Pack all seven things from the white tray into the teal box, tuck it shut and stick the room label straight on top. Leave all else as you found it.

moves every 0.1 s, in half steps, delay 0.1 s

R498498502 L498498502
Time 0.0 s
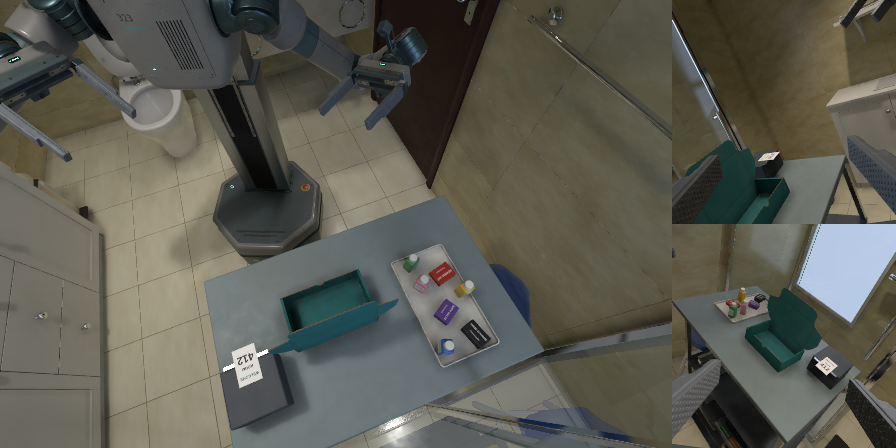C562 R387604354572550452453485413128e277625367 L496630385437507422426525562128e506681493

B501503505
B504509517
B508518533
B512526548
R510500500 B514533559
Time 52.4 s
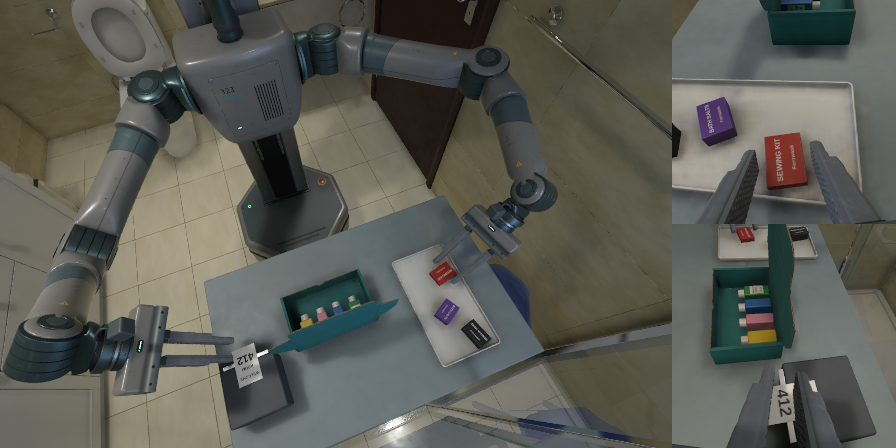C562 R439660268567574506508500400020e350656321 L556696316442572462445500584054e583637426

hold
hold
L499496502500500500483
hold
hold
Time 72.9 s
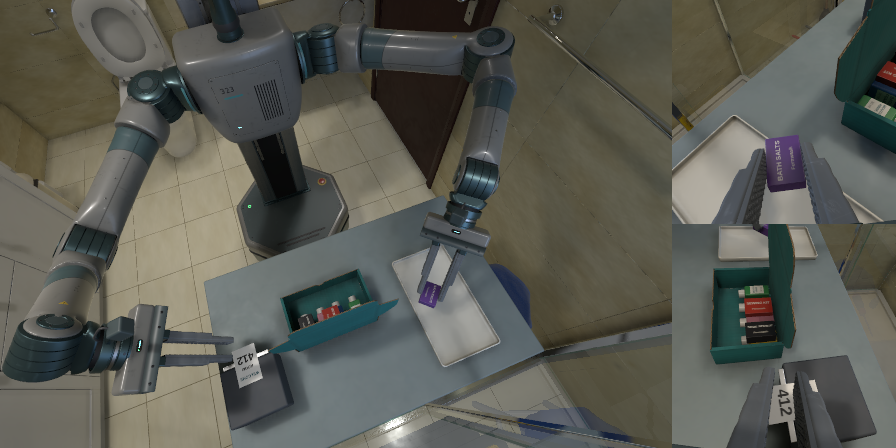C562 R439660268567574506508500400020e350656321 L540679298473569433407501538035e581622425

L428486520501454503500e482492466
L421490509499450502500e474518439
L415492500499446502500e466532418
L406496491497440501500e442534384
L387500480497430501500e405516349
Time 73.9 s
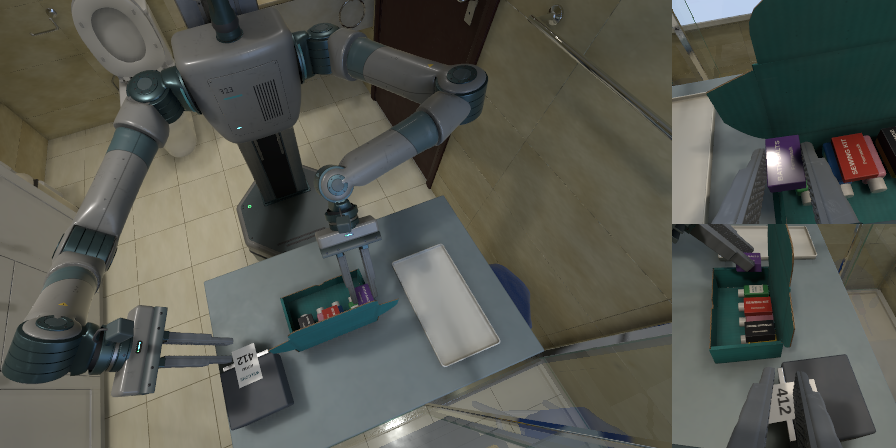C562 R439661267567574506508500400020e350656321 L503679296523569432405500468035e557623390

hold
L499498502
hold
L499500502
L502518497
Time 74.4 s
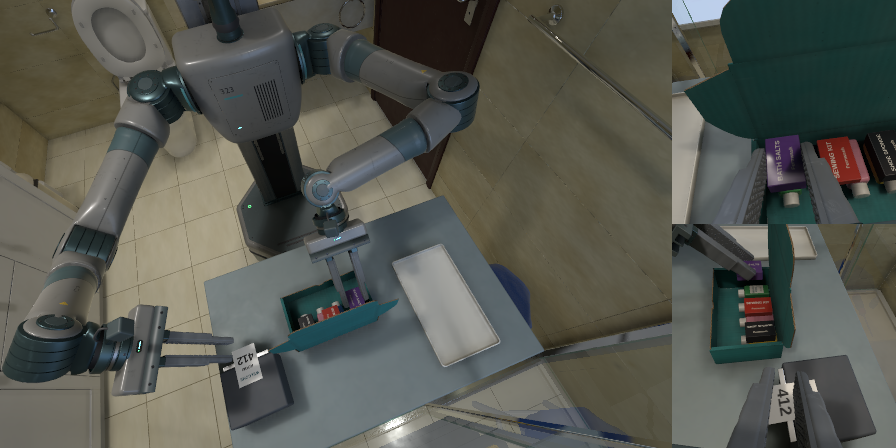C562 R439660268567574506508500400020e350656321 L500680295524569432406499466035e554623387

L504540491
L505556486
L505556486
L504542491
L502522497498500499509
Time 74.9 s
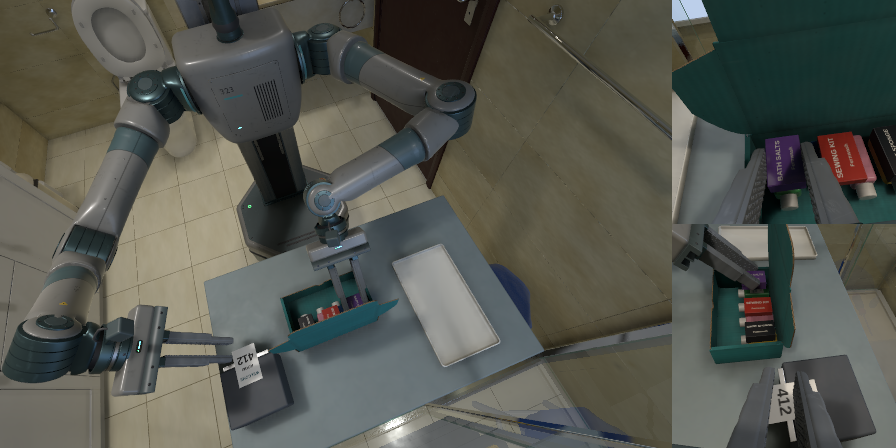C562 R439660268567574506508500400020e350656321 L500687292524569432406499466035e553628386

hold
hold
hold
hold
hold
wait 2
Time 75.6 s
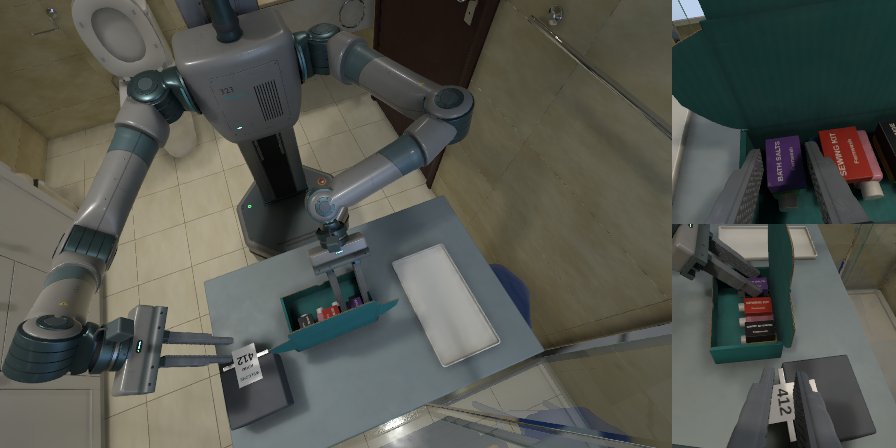C562 R439660268567574506508500400020e350656321 L500690292525569432406500466044e553631385

L503498502
hold
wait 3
L498470510e499482502
L500446522502504501500e510464514
L516426530509530501500e551448557
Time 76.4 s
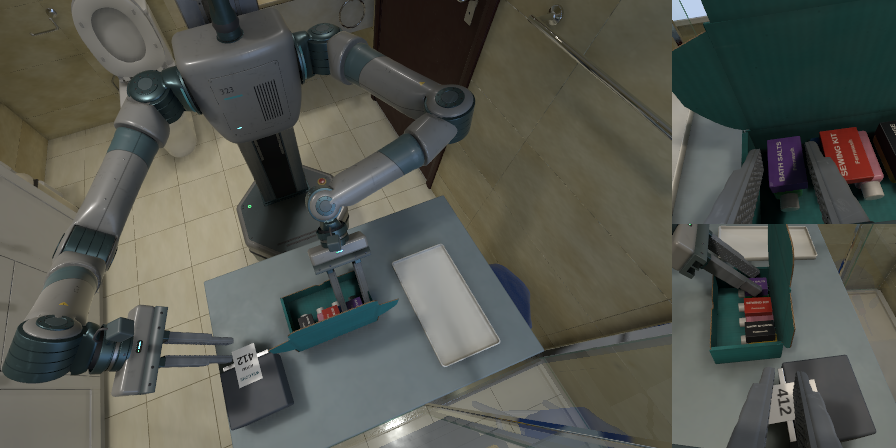C562 R439661268567574506508500400020e350656321 L501688292525569432406500466044e553630385

L535428537518558503497e582452593
L549440534520574502500e592452613
L552456531520578502497e579466603
L547468523519576501500
R506500499498496506500 L545474519519574501497
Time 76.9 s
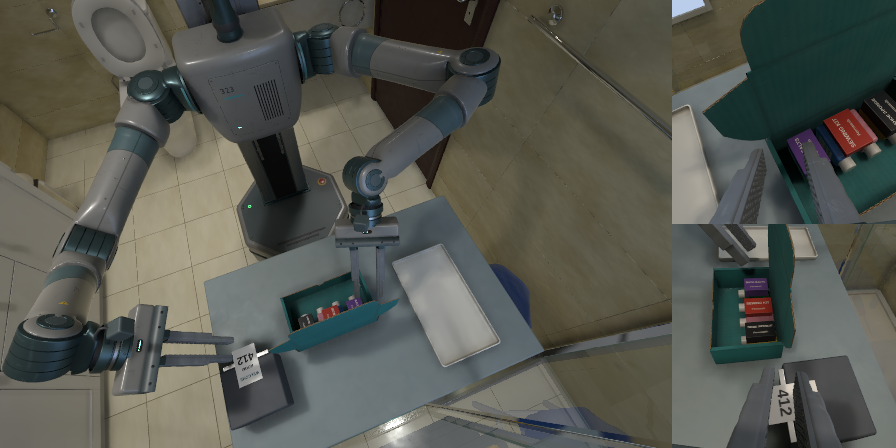C562 R439660268567574506508500400020e350656321 L508677298498577436400501505038e566620401

R514502497498492510500 L545476516518574498500
R521502498497488515500 L545474516518574495497e514524512
R524504497496484519500 L547474516517578493500e501538488
R524504497496482524500 L549472514518584488497e484532467
R524504497496480527500 L549470510517590485500
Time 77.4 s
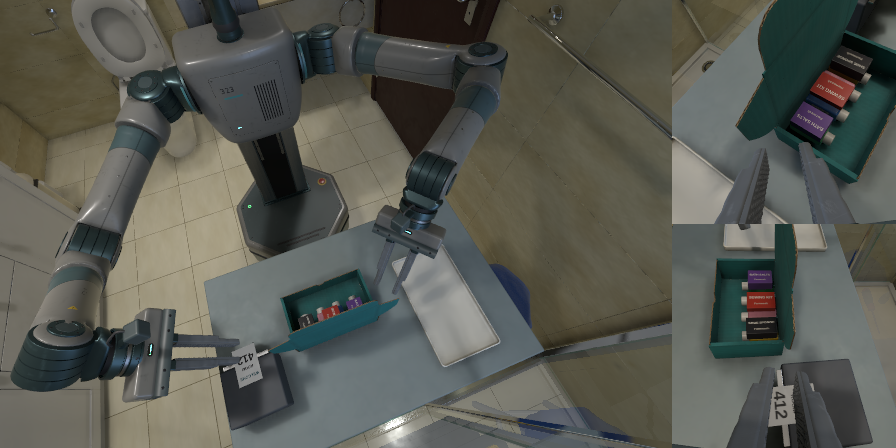C562 R442661267560580509516500401020e356652319 L518673301472585455415500553029e572622409

R524504497493480527500 L548464497514592483497
R523502499493480527500 L545460485513590482500
R526504498491480528500 L536458469509572484497
R527504497492480526500e579434501 L522460457506550487500
R524504497494484520500 L513468463503528492497
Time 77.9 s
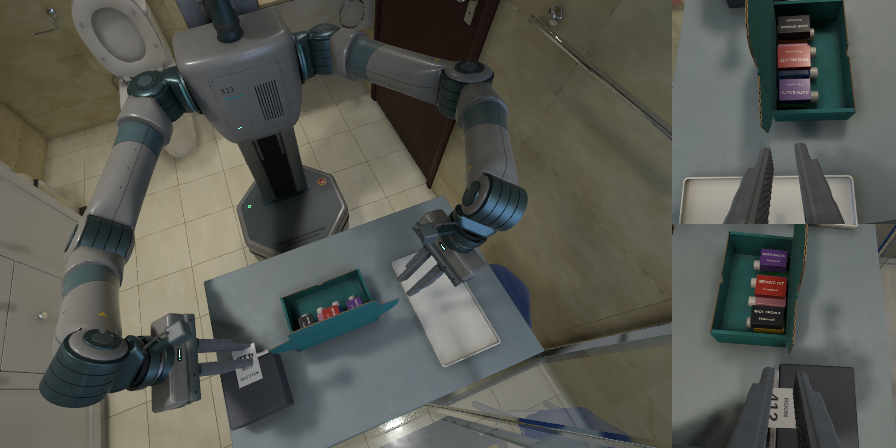C562 R448663266542590513529500404020e371641317 L527666298463591483458500591023e562622395

L506480477
R504498501497496505500
hold
hold
hold
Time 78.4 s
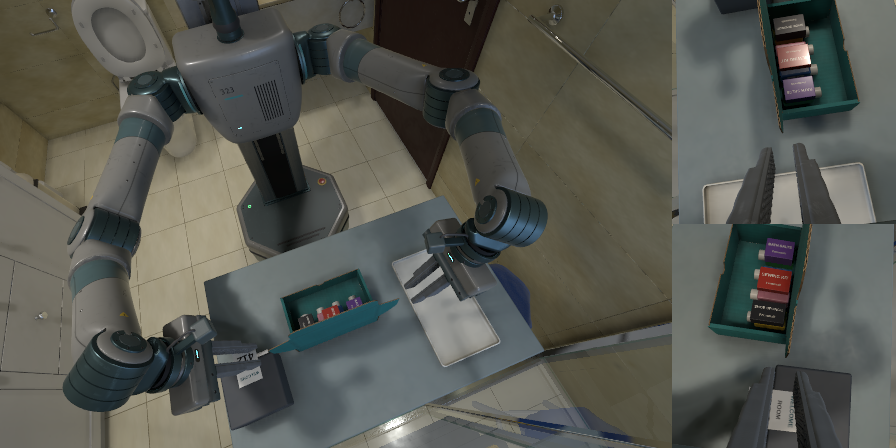C562 R450663265535593513535500406020e378635318 L529663294464592487466500594020e552619386

R524518512 L476520493
R545536519 L453538487
R559550527 L439550482
R556548524 L444546483
R538532519 L462532488
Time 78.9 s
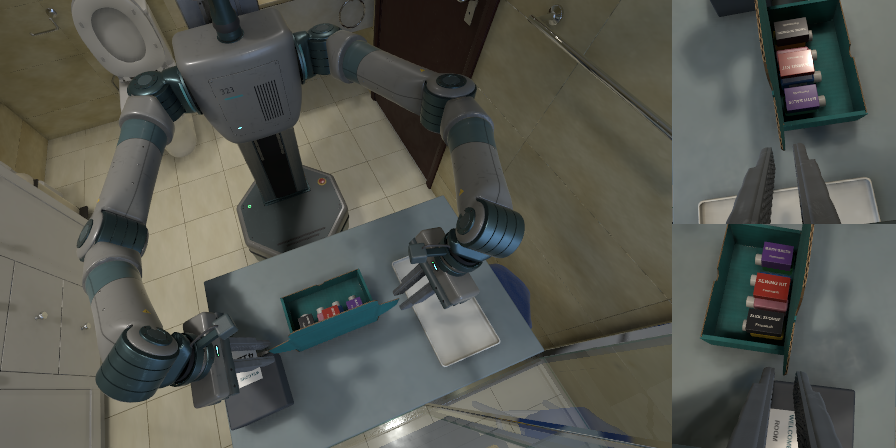C562 R457669267535593513535500406020e380638318 L522668291464593487466500594020e550622385

hold
hold
R502500504
hold
R499500502500500500480 L498498503500500500480
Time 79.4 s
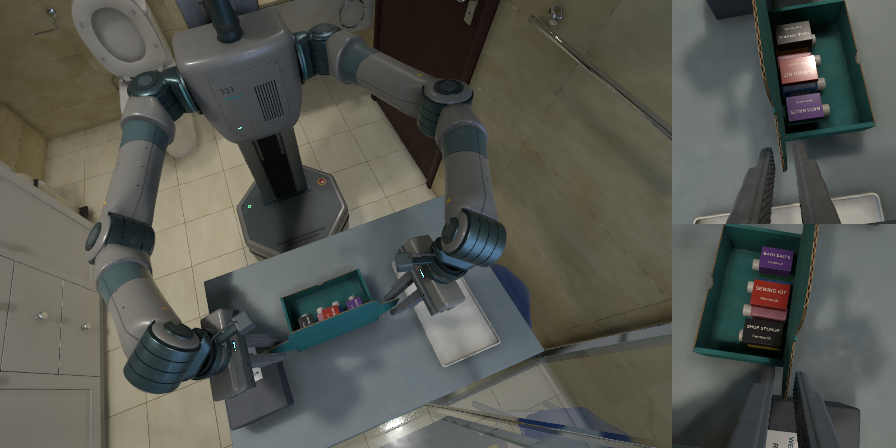C562 R460672269535593513535500406020e382641318 L519671290464593487466500594020e549624383

R499498502
hold
hold
hold
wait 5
R498498510500522500500 L494498508500478500500
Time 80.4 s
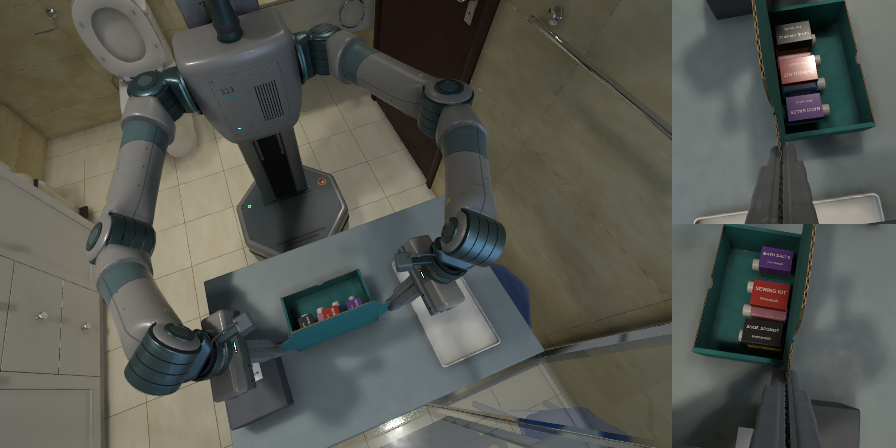C562 R460672269535593513535500406001e382640318 L519672290465593487466500594001e549624383

R497498515500546500500 L493498514500454500500
R497498522498566499500 L488498521500434500500
R497498525498578499500 L485498521500422500500
R499498526500582500500 L482498519502418501500
R502498526500586500500e474524502 L480498518502414501500e518466527
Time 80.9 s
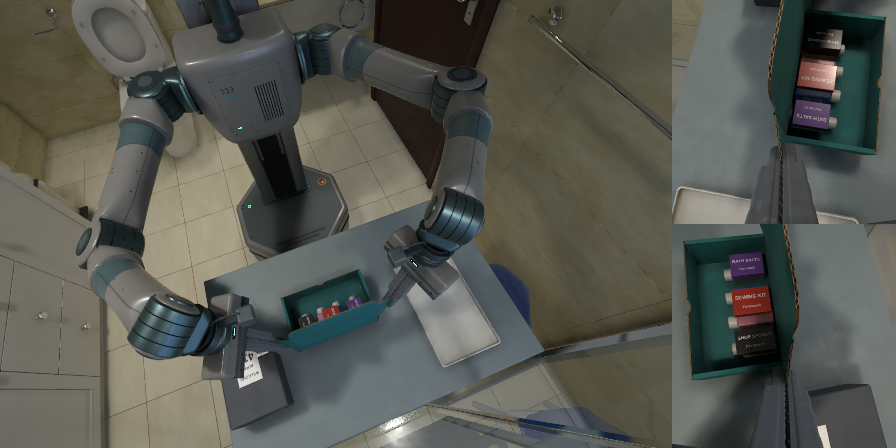C562 R460672272538593499500500400001e373645318 L517672293472592475435501576001e557622391

R507498525500586500500e492518502 L480498515502414501500e505458518
R508498523500586500500e507512500 L478498514502414501500
R511498522499586502500 L478498511502414501500
R512498521499586502500 L477498508502414501500
R515498520497586501500e534486499 L475498507500414500500
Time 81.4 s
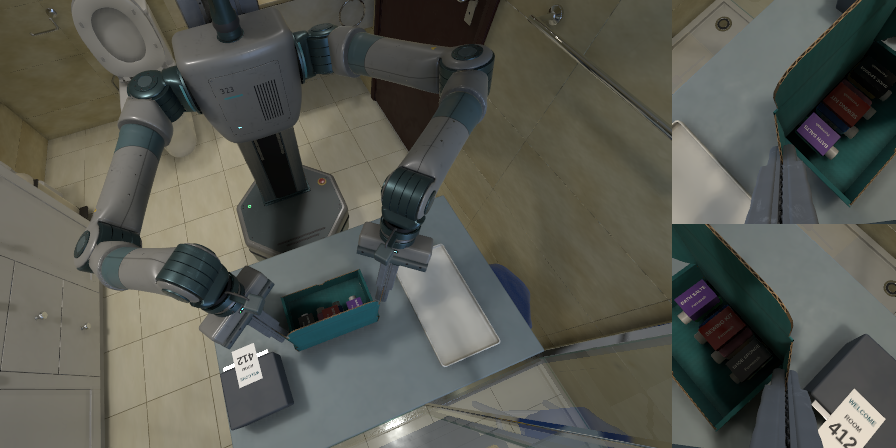C562 R461672276531593479443500418001e370649318 L513672295490592463403500526001e560614396

R515500520495584497500e533474498 L475500505496414499500
R514504522486582493500e527482499 L474502509484418499500e464480475
R512508525476574486500e512482501 L475508512472426495500e468470483
R504516529459556479500e486506500 L478516521454444490500e481480489
R497524532443536473500e462532503 L483524527438464484500e501494503
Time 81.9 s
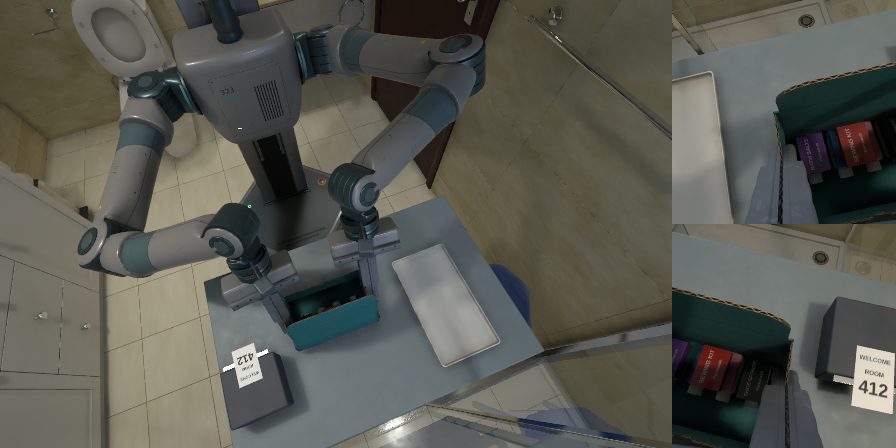C562 R464673280518588456408500461001e374646318 L508672296515588455405501470001e553607392

R491532535432518472500 L484532533429482480500
R488536531427508472500 L488534531427494476500
R489536526434502476500 L492534526434498476500
R491532523442500479514e468548507 L492530522442498479500e494570467
R493524517457500485500e479512502 L493522514459498486500
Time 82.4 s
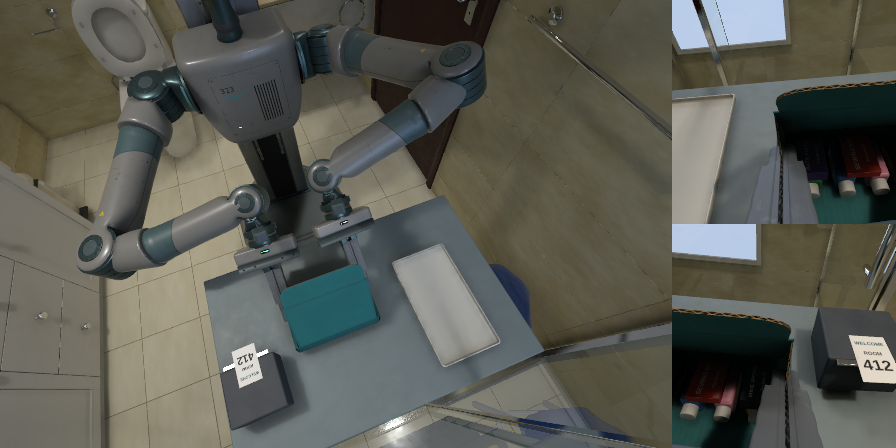C562 R463679286526554420404504471001e366656319 L506679302531554422408496461001e555611392

R495514511e488492499 L493512510477500491500
L494502505491500496500
hold
R491498520500500500500
R477496547e496492499 L501498503
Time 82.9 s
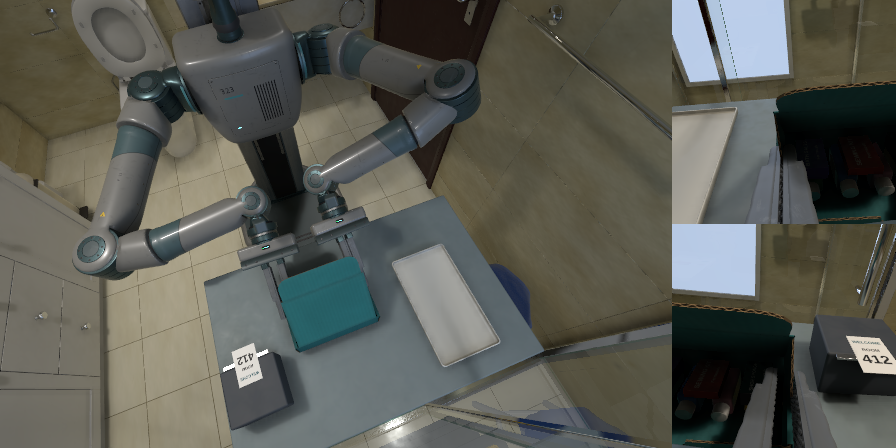C562 R462681287529541413405504470015e363657319 L505681303534541415408495461001e553618388

R468484578504500501500e499456494
R463466599509498504500e510406492
R473438596520498509500e517358493 Le498502499
R486410576532496517500e513336499
R505390549543496522540e513332509
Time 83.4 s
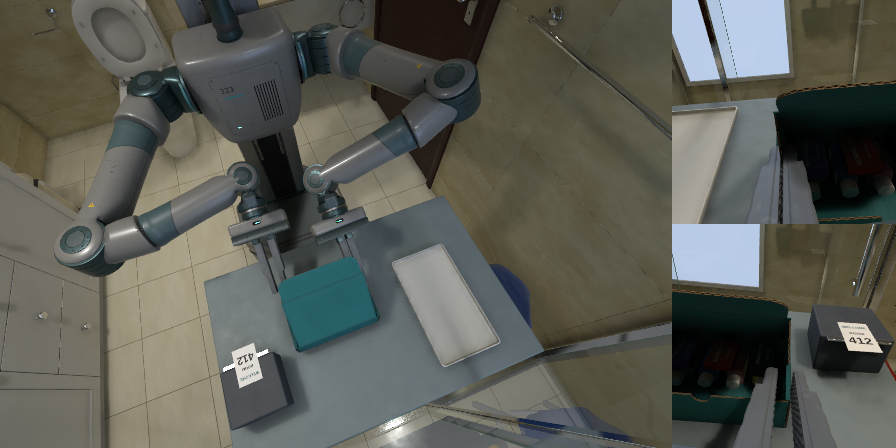C562 R457676302529546416405504469015e364646318 L505681303534541415408495461001e553617388

R523376526549494524540e517350517
R542386502548494521540
R558408472542494517521
R557450459531494512500
R543492466
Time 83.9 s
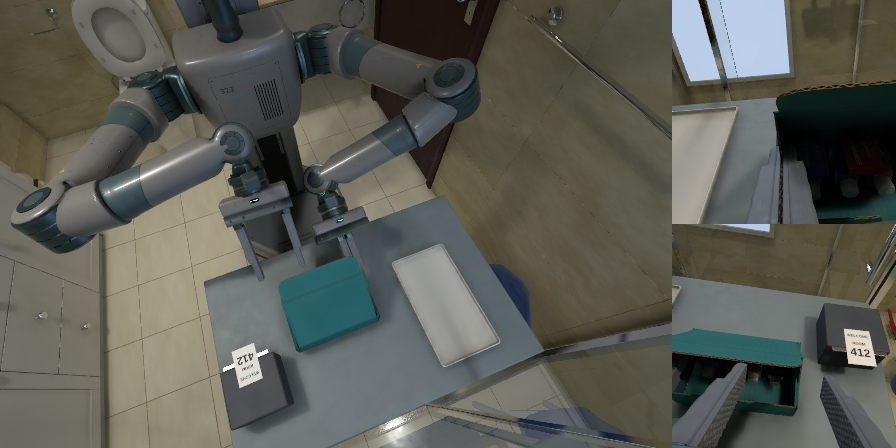C562 R464655304522573435406500467076e368618320 L505681303534541416408496461001e553617388

R524520487
R504530508
R493536524498500499500
R488552535494500498500
R489562534490500498500
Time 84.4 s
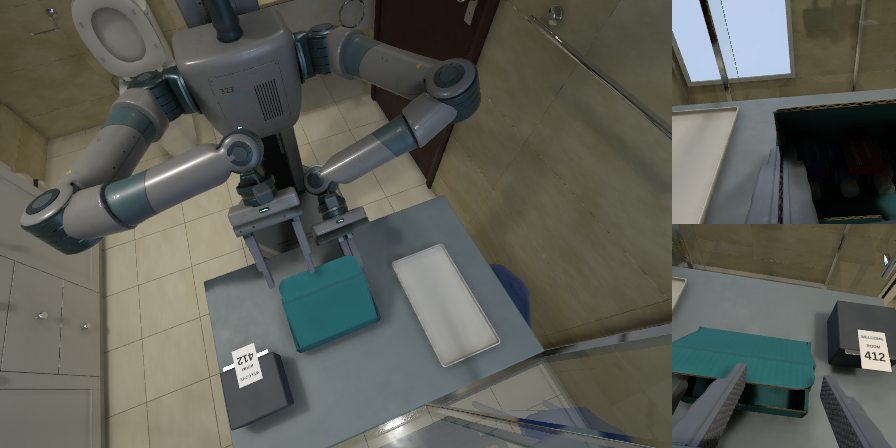C562 R467658302522576439406500465075e372619320 L505681303535541416408496460001e553617388

R492560526488500496500
R495546514494500498500
R495526507502500501500
R498506503513500506500
R498490503523500509500e505484503
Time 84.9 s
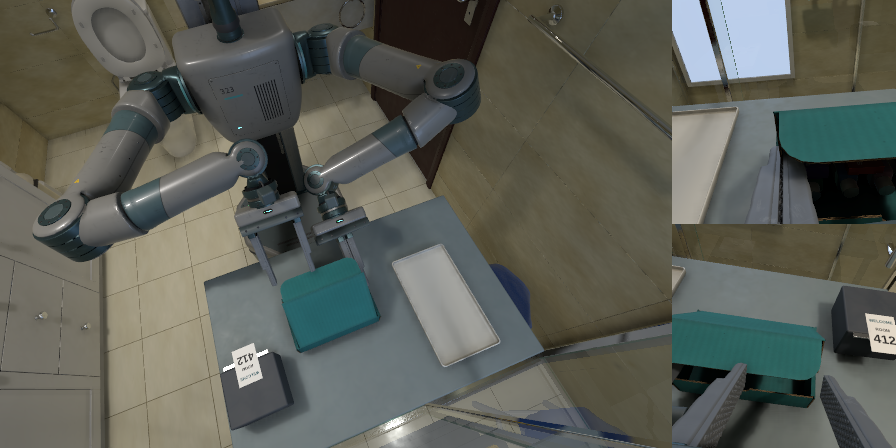C562 R466668306523574436406500465076e372625319 L505681303535541415408496460001e553617388

R498484503525500510500 L499496502499500502514
hold
hold
hold
L495498518
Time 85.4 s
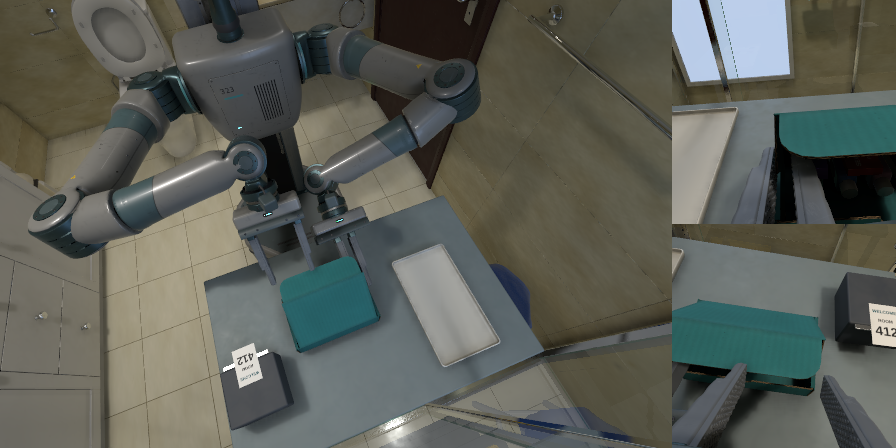C562 R466666306520582446406500465076e372622319 L505681303534541415408495460015e553617388

L487498547
L480498578e503502502
L473500598e501506498
L488498599e510502507
L520496584e531498529
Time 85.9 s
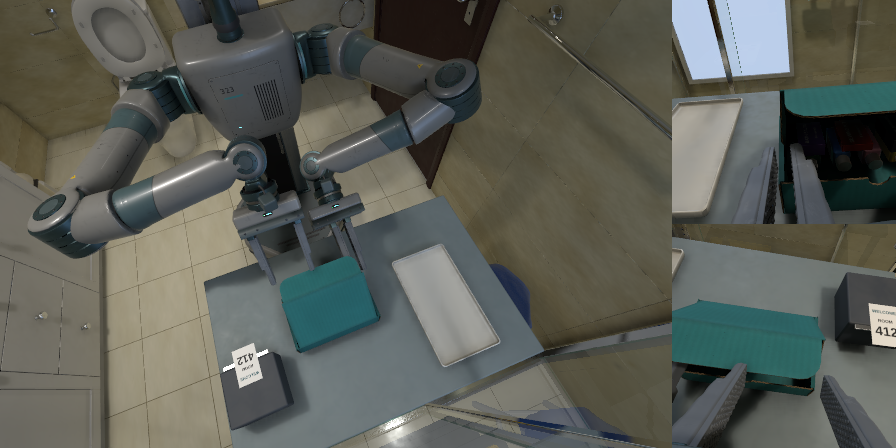C562 R466666306520582446406500465076e372622319 L502681315534541415408495461015e554618389

L553486539501506498500e564484566
L575472484504516501500e583470601
L574464439510534500500e597476628
L560464417514552500500e600500637
L543468413519566501500e592518631
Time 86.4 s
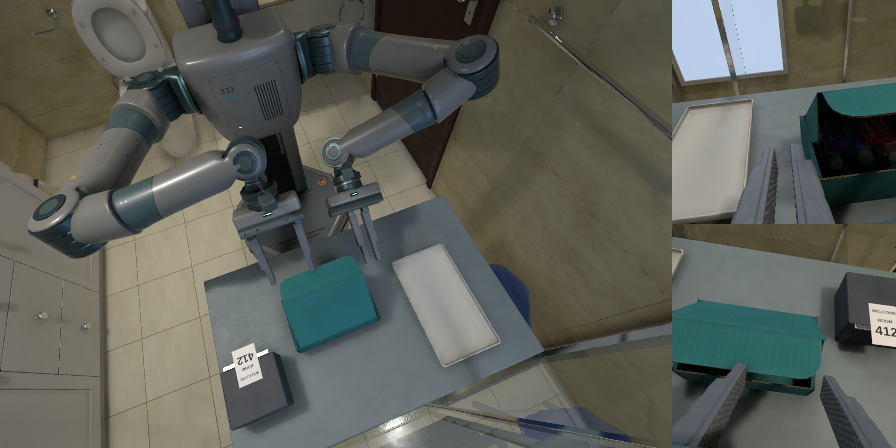C562 R466666306520582446406500465076e372622319 L512678316525544414405496470015e565615402

L530470421516566501485e566520602
L518474442511552502500e538510565
L507478461504536501500
L500484476503524499500
L500490483503518499500
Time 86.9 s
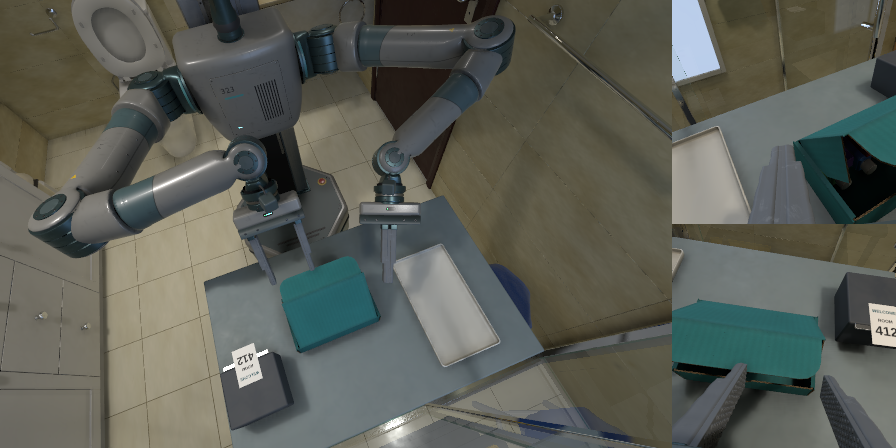C562 R466666306520582446406500465076e372622319 L518674303494552415400497505000e577616420

L501494484503514499500
L501496484503514499500
L500496486503514499500
L500494486504514498500
L500494486504514498500
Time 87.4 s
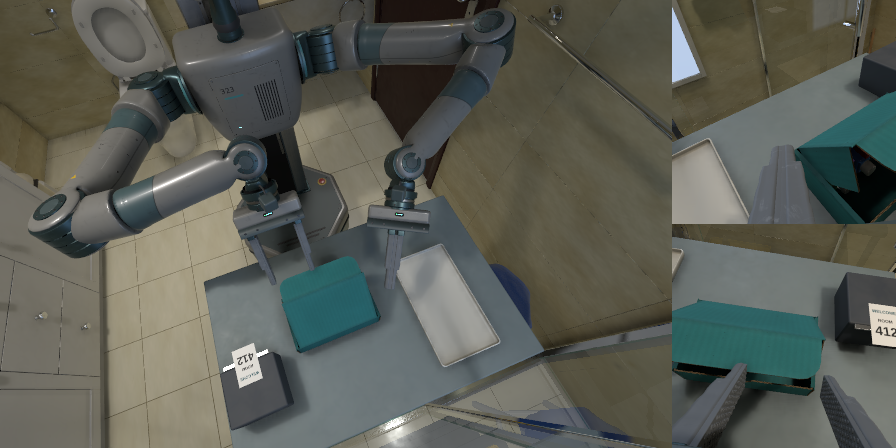C562 R466666306520582446406500465076e372622319 L518673300485554417401497516000e577613421

L499494484504514498500
L500494486503514499500
L500494486503512499500
L499496487503512499500e471452482
L499496487504514498500e464444478
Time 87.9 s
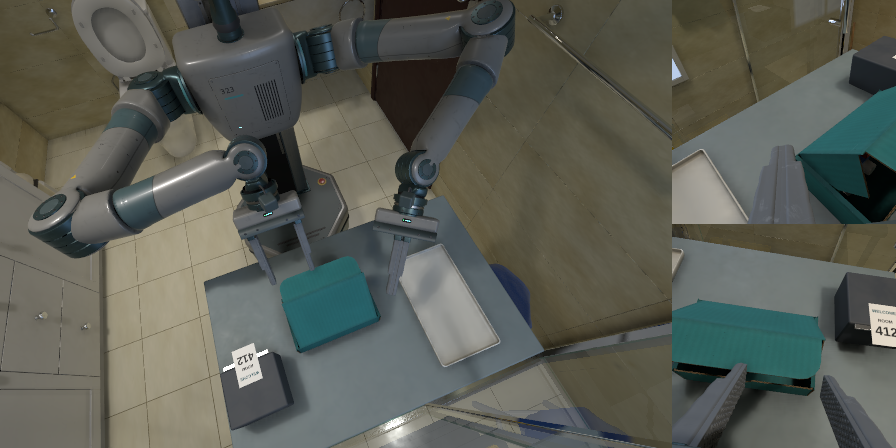C562 R466666306520582446406500465076e372622319 L519672296478556420403497525000e574607420

L502494487504514498500e462442478
L504494488504514498500e464454478
L502494487504512498500e469464478
L498494482502514497500e480488476
L490494476502518497500e509544477
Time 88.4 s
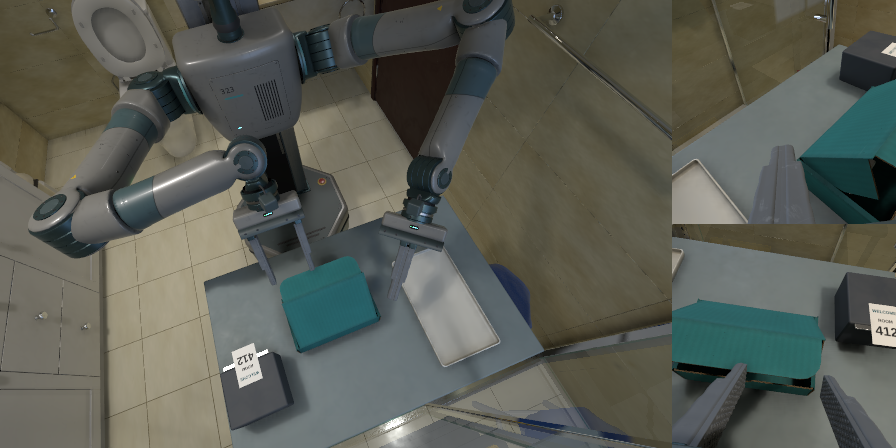C562 R466666306520582446406500465076e372622319 L519672294471559424406498534000e568597417

L481500475505524496500e529592476
L474504477505530496500e533612474
L472504478506534495500e519608465
L470502480505534496500e505592457
L469502478506534495500
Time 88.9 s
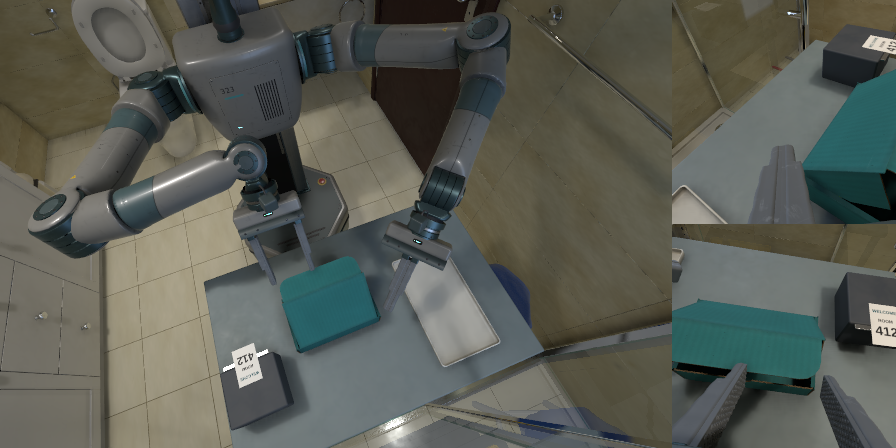C562 R466666306520582446406500465076e372622319 L516672288460562433413499550000e571610413

L469504478506534495500
L456510472507544493500
L438516467510558490500
L420524461510570485500
L404536460509570487500
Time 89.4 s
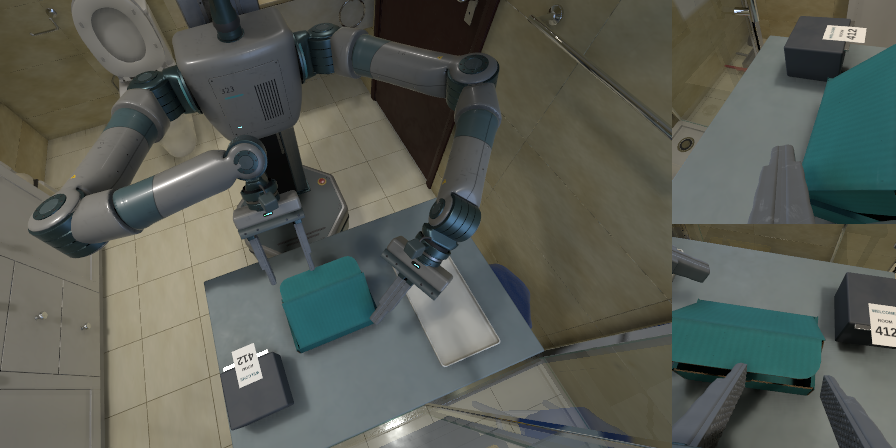C562 R466666306520582446406500465076e372622319 L508674282446568451432499574000e567623401

L392552459506560487500
L402562466504540491500
L424562476502522494500
L452548491
L473528508
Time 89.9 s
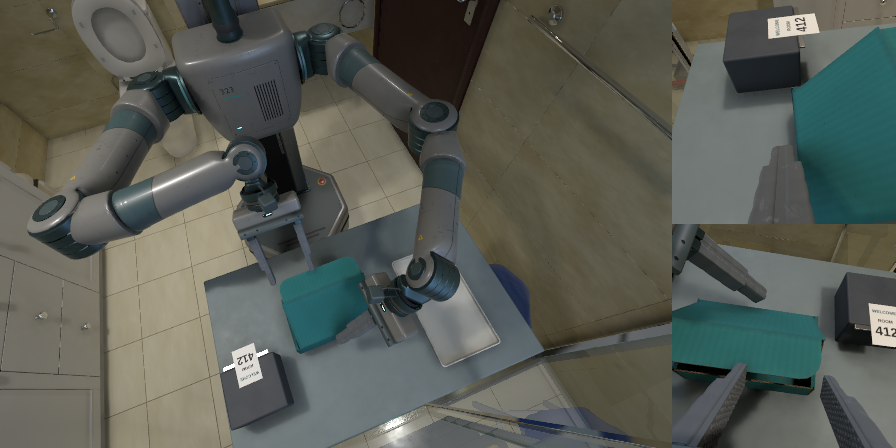C562 R466666306520582446406500465076e372622319 L490685275438574474460499592000e544633378

L485510514
hold
hold
hold
hold
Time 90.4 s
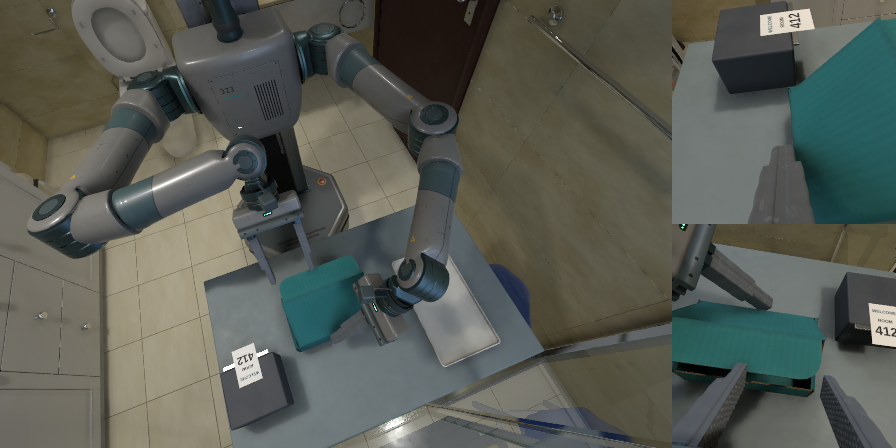C562 R466666306520582446406500465076e372622319 L488687276438574473460500592000e544635378

hold
hold
R508502488490472518500
R518504478479442537500
R529506469470414557500
R538508466467398569500
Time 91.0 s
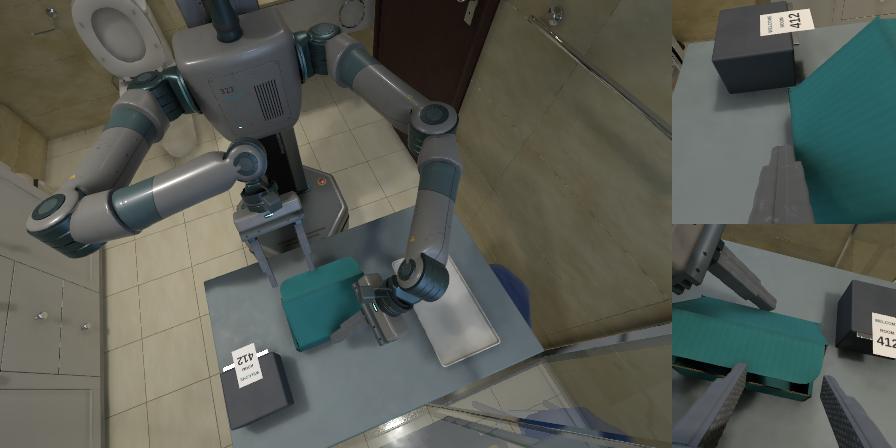C562 R467666305521581445411491454076e372621319 L487687276438574473460500592000e545635378

R544508467465392575500
R547506471469396573500e535466509
R536506476478426553500e529476508
R519506479490468522500
R494518488505524482500 L498500503
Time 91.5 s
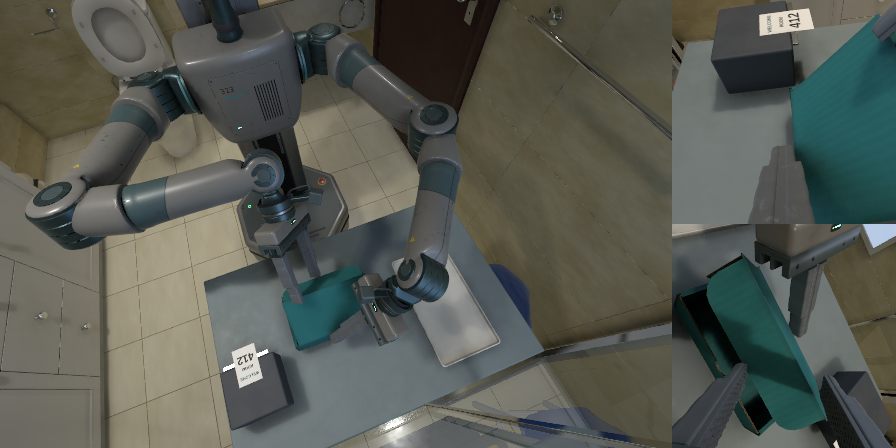C562 R475668299521579442473448419076e377615321 L487688276438574474460500592000e544635378

R475528497516562453500
R471540507516560455500
R480546511
R488548511504514491500
R493548510500502500500
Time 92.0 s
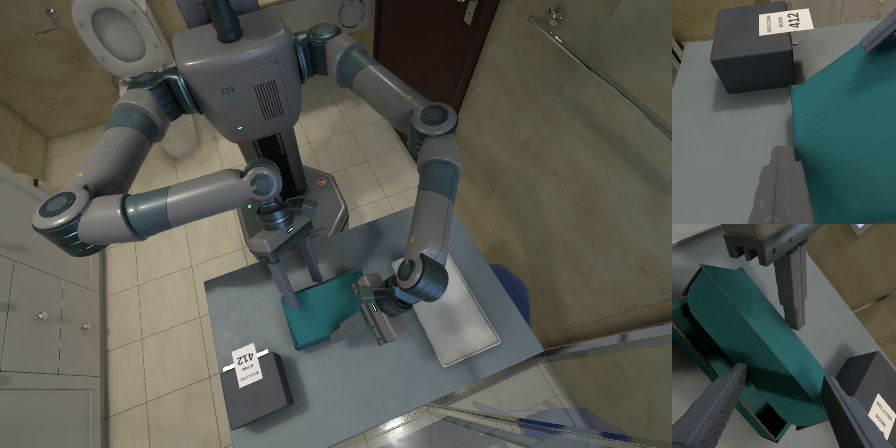C562 R472673298522579443447460425076e375621319 L487688276438574474460500592000e544635378

R496544509499500502500
R497536508500502500500
R496528509502508494500
R493520510503510492500
R493512507503510492500
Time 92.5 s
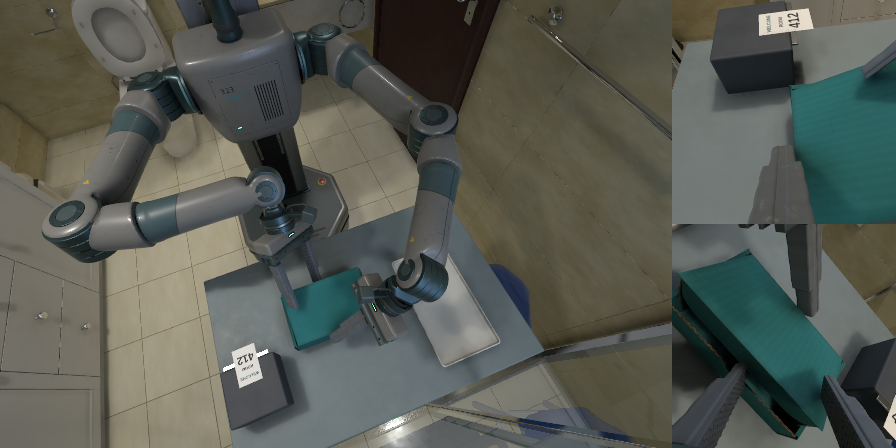C562 R472681300521579442445461426076e375626319 L487688276438574474460500592000e544635378

hold
R498500503
hold
hold
R500504510517490514500
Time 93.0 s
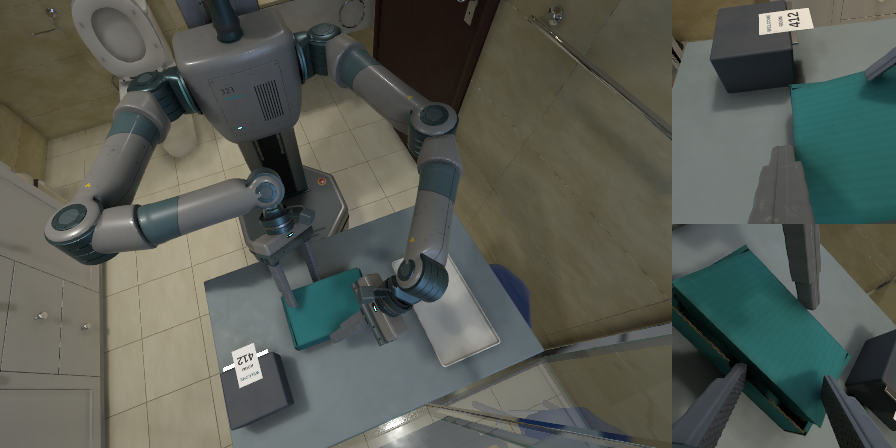C562 R471683300521579442441463428076e374628318 L487688276438574474460500592000e544635378

R500510517533480526500
R499520519539480527500e520490502
R499528516534488518500e519500501
R499532512524494512500
R500532507514498505500 L501494503
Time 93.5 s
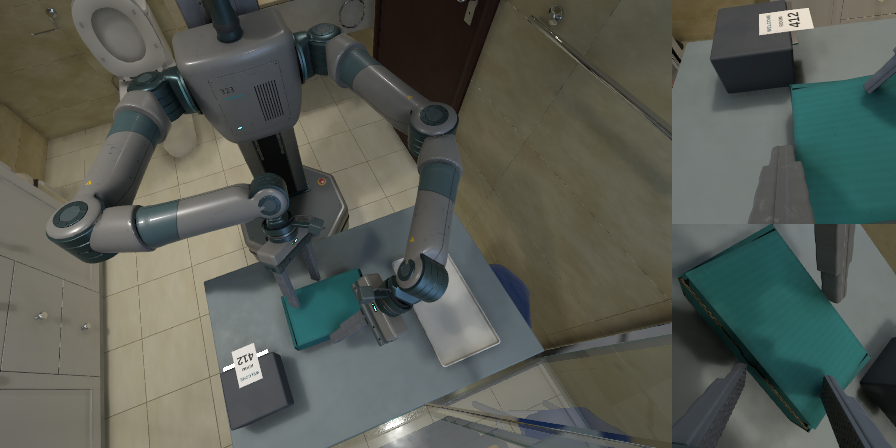C562 R471686302515590459452470418076e377626319 L487688276438574474460500592000e544635378

R499526504 L503470502
R499518502503500499500 L510446507499502502500e496474499
R499510502 L525434524498502503500
R499504502 L540442545497504505500
R498476503500498500500 L553462564498506506500
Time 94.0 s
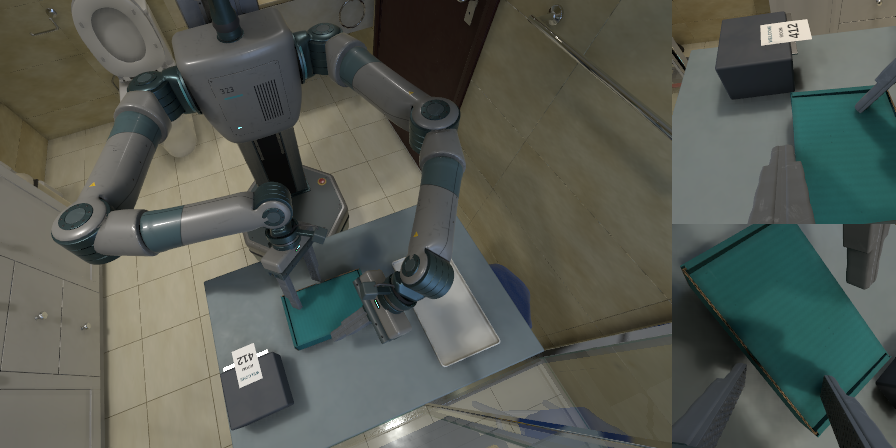C562 R471690303513592464453473416076e378628318 L489682277438574474461500592000e545631379

R490446500494492501500 L557478576498508506500
R460426480473474503500 L556488578498506506500
R426428456448452508460 L549492573
R396448433425436516460 L532494552499504502500
R380466420412430525461
